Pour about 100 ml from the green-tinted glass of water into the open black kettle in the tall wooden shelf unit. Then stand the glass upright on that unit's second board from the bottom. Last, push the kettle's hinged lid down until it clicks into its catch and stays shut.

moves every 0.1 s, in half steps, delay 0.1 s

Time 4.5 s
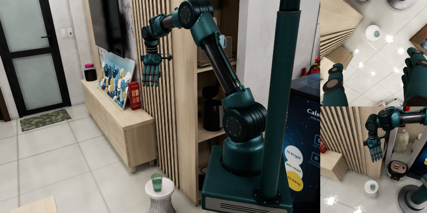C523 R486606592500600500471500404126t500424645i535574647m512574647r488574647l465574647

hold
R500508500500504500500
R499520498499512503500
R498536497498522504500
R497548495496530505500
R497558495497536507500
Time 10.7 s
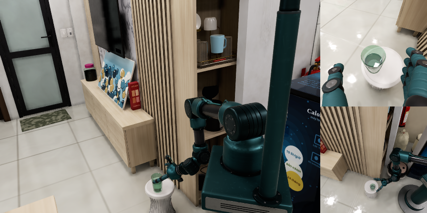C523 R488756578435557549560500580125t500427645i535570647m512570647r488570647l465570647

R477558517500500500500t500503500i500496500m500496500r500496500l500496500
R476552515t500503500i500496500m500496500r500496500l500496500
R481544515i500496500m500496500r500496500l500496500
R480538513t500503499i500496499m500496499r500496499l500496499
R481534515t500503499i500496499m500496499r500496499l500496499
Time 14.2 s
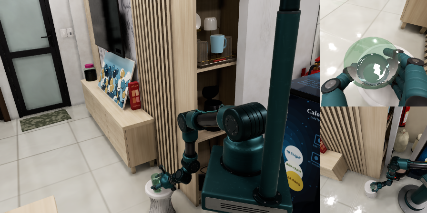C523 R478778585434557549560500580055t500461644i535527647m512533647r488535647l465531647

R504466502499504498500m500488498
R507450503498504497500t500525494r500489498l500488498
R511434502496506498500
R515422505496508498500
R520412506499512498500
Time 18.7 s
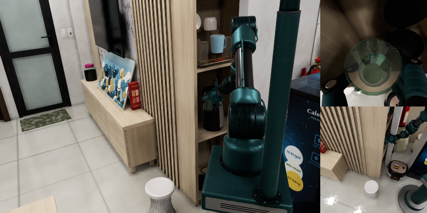C523 R566661633464565568593520530054t500462644i535523646m512533647r488535647l465531647

R491496549479514534500
R490498544481514533500
R490500540483514532500
R490500537483516532500
R490500532483516532500
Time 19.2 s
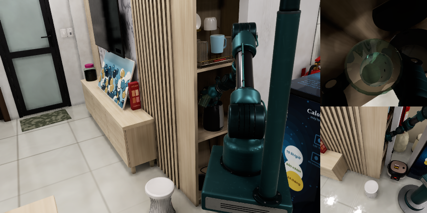C523 R563660645453564561585550513053t500462644i535523646m512533647r488535647l465531647

R490502525486516530500
R491502520489516528500
R491502515490516525500
R494500513491516523500
R495500510492516521500
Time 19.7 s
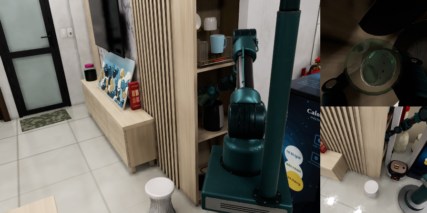C523 R560661652446558561571571495053t500462644i535523646m512533647r488535647l465531647

R496498509494514520500
R497498507494512520500
R499496506496512519500
R499498506496512519500
R500496507496512519500t500526493i500492498l500488497
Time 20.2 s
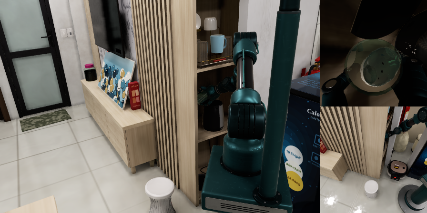C523 R559661654444552564556581483053t500462644i535523646m512533647r488535647l465531647

R502496506497512521500
R502494506497512521500
R502496503498512523500
R502494506498510523500
R502496503497510521500
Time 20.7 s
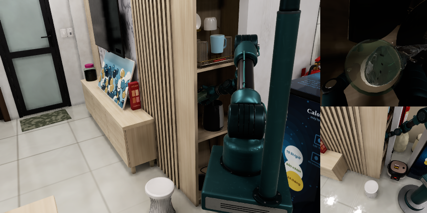C523 R559660656442544568538589475053t500463644i535523646m512533647r488535647l465531647

R503494505497510518500
R502494503498508515500
hold
hold
R500500500501500502500
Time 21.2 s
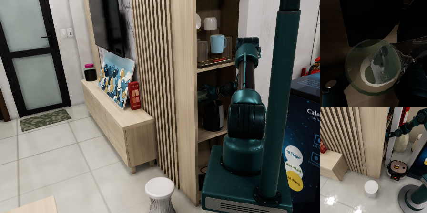C523 R560659657441537572523593471053t500463644i535523646m512533647r488535647l465531647

R499500498502500499500
R498500494502494492500
R498498489504490481500
R500500488506484472500
R498500489507482467500
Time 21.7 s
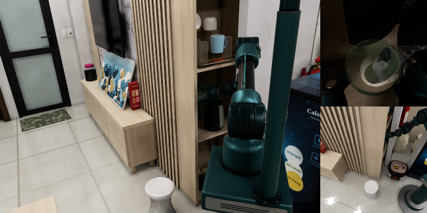C523 R560659656441539570529592474053t500463644i535523646m512533647r488535647l465531647

R499504491506480465500
R498504489508480464500
R502502489511480465500
R504500488512480466500
R506498487512480466500
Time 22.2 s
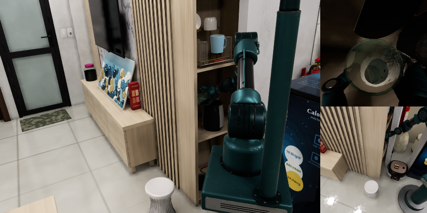C523 R560660653443551564558580488053t500463644i535523646m512533647r488535647l465531647

R506496484512480466500
R507496481515480467500
R507498477516480469500
R505500473516480469500
R503502472517480468500
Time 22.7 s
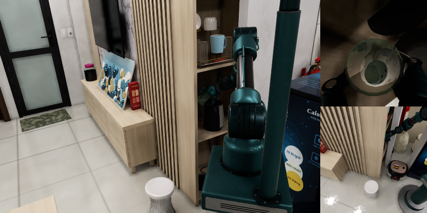C523 R561660649448559561579561508053t500463644i535523646m512533647r488535647l465531647

R503502472518480469500
R502508470517478470500
R502510470517478470500
R502514473518478469500
R503516475518480469500
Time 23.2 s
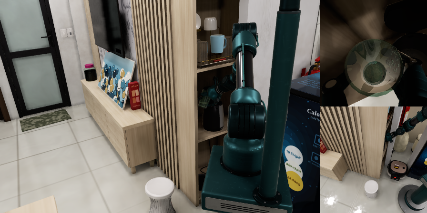C523 R562661642453563562588535531053t500463644i535523646m512533647r488535647l465531647

R501520476518480469500
R501526476517478470500
R501532476516476473500
R499534479513478480500
R498532482510484486500
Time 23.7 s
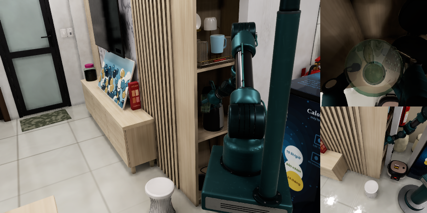C523 R563667635457565563586506551053t500463644i535523646m512533647r488535647l465531647

R499518491
R500506496501496497500
hold
hold
hold
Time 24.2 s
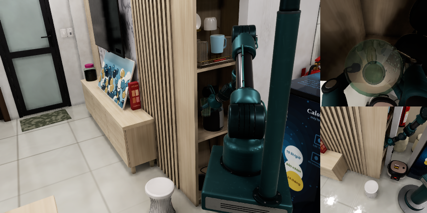C523 R562671633457565563581498558053t500463644i535523646m512533647r488535647l465531647

R502500499
hold
R502502499
R501508494499498498500
R502520489496494498500
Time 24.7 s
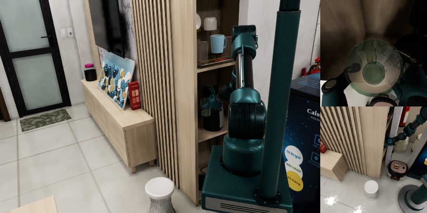C523 R562671633457565563581498558053t500463644i535523646m512533647r488535647l465531647

R504536483496488498500
R503552482497486499500
R501566483500484500500
R497574488500484500500
R495574496500484500500
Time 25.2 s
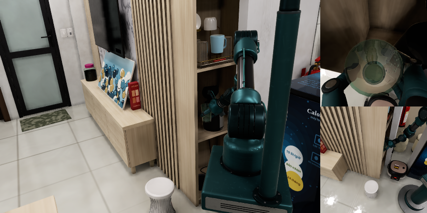C523 R563681629452566557576499565053t500463644i535523646m512533647r488535647l465531647

R488566503500486500500
R485556510500490500500
R483548511500492500500
R484540512500494500500
R484536512500494500500
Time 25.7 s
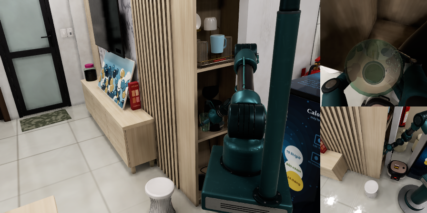C523 R560697630446566552568499573053t500463644i535523646m512533647r488535647l465531647

R484530512
R489526512500496500500
R489522509
R493518507
R495510503502498499500
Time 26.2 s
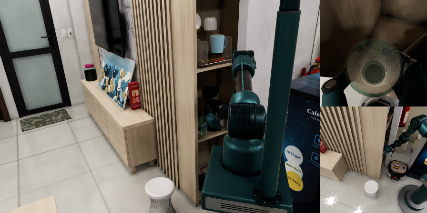C523 R556705633444566549565499576053t500463644i535523646m512533647r488535647l465531647

hold
hold
hold
R500502500
R500506500
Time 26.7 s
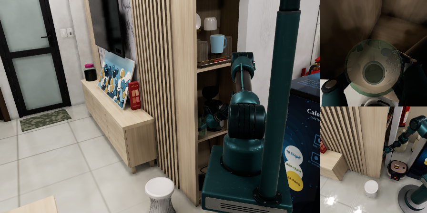C523 R556707634444566549564498576053t500463644i535523646m512533647r488535647l465531647

R500510500
R500510500
R500498500
hold
hold
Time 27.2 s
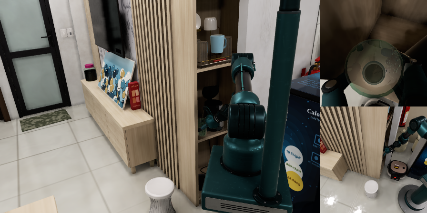C523 R556708634444566549565498576053t500463644i535522646m512533647r488535647l465531647

hold
hold
hold
R500500500t500519496i500495499m500491499r500491499l500491499
Rt500507500i500498500m500497500r500497500l500497500
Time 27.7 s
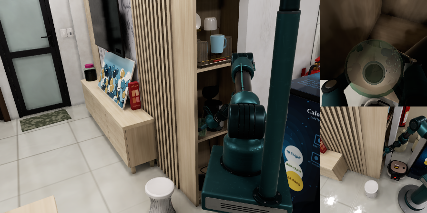C523 R556708634444566549565498576053t500463644i535522646m512533647r488535647l465531647

Rt500499500i500501500m500501500r500501500l500501500
hold
Rt500499500i500501500m500501500r500501500l500501500
Ri500501500m500501500r500501500l500501500
Rt500498500i500503500m500503500r500503500l500503500
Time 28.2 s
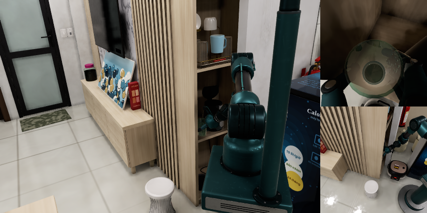C523 R556708634444566549565498576057t500460644i535524646m512535647r488537647l465533647

Rt500493500i500510500m500506500r500506500l500509500
Rt500489499i500515500m500509499r500509499l500513499
Rt500491500i500519500m500507500r500507500l500510500
Rt500495500i500513500r500503500
Rt500499500m500502500l500501500
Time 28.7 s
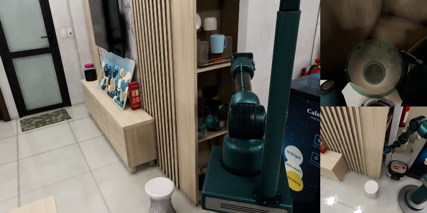C523 R556708634444566549565498576072t500454644i535537647m512543647r488544647l465543647

Rt500501500
hold
hold
R508494495
R519488488
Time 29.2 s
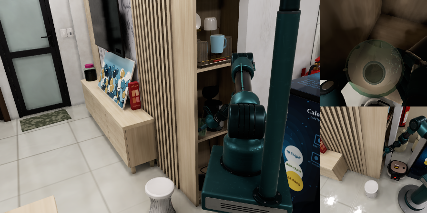C523 R556708634444566549565498576074t500453644i535544646m512544647r488545647l465544647

R530478483502502499500
R532474480
R537468476503502498500
R539460475507502496500
R536450475510500494500
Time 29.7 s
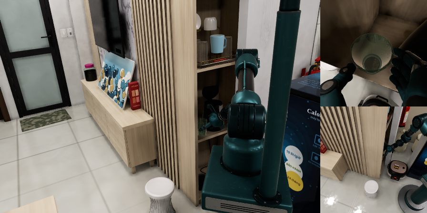C523 R562702629445566551565496576074t500453644i535544646m512544647r488545647l465544647

R534438476512500493500
R529424479517500489500
R526410481522498486500
R516400492529496482500
R511396507531496478500
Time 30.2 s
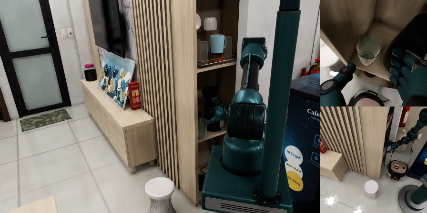C523 R571685624450563559565481574074t500453644i535544646m512544647r488545647l465544647

R502400525533494477500
R497406540534492479500
R492416555534492479500
R489424564534492479500
R483430575535492480500
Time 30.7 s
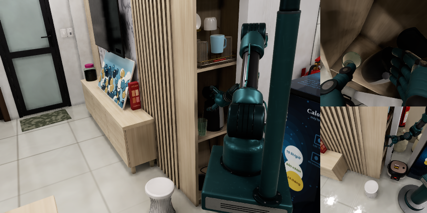C523 R572661631458553574554450567074t500453644i535544646m512544647r488545647l465544647

R480438581535490480500
R476450589533490481500
R473464595530492481500
R467486594524494485500
R467506590519494488500
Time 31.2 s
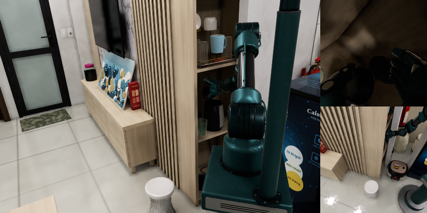C523 R566647652459538583538424553074t500453644i535544646m512544647r488545647l465544647

R470522576512494493500
R475528561
R484524541501498497500
R490518525
R496510512
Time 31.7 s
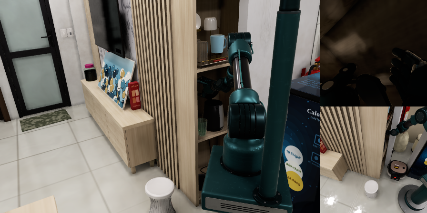C523 R560650670458533584531418548074t500453644i535544646m512544647r488545647l465544647

R498506504500500500500
R500500500
hold
hold
R500504500497502502500
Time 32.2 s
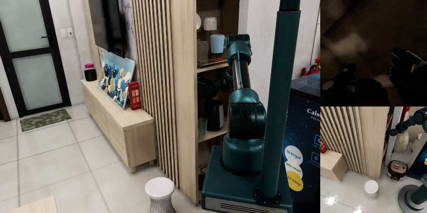C523 R559651671458533584530418548074t500453644i535544646m512544647r488545647l465544647

R499510498493502504500
R497512492488506507500
R498512482484508508500
R499504468484512508500
R503502456484512505500
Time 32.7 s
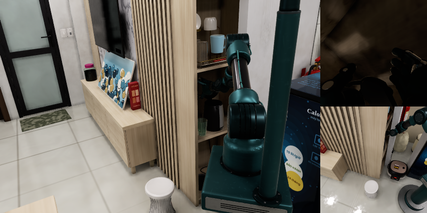C523 R559654669459538583535423553074t500453644i535544646m512544647r488545647l465544647

R506502449481514503500
R506508449478514502500
R506514449475514502500
R506524449473514503500
R505532456472514504500
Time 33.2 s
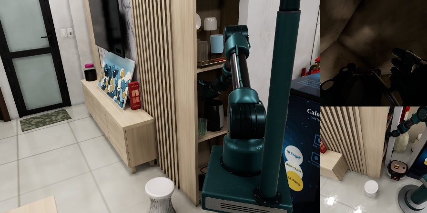C523 R560655658467550580545434560074t500453644i535544646m512544647r488545647l465544647

R503536463472514504500
R502538473475514502500
R501536478479514501500
R500534488484510501500
R500530493488508500500
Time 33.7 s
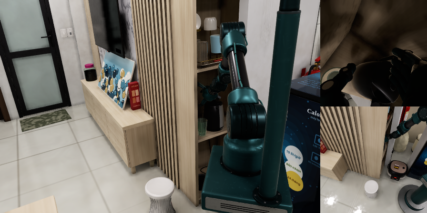C523 R561664649474565571554449567074t500453644i535544646m512544647r488545647l465544647

R501524497493506500500
R499518498496506500500
R499512498
hold
hold
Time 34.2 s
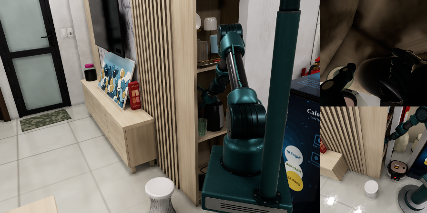C523 R561670648478570568558453567074t500453644i535544646m512544647r488545647l465545647

hold
R503486493498498501500t500497500i500504500m500504500r500503500l500502500
R506468484499496503500t500493500i500508500m500507500r500507500l500507500
R518448469498496508500t500490500i500511500m500510500r500510500l500510500
R530446455495498515500t500487500i500512500m500512500r500512500l500512500
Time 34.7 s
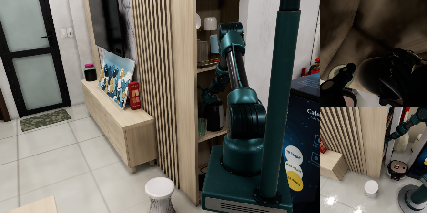C523 R561667646477570568557453568078t500451644i535547647m512547647r488547647l465547647

R542450440491498520500t500485500i500512500m500512500r500512500l500511500
R543460430488498522500t500490500i500509500m500509500r500509500l500509500
R537470420488498519500t500493500l500505500
R526478415491498515500
R519482414491498513500
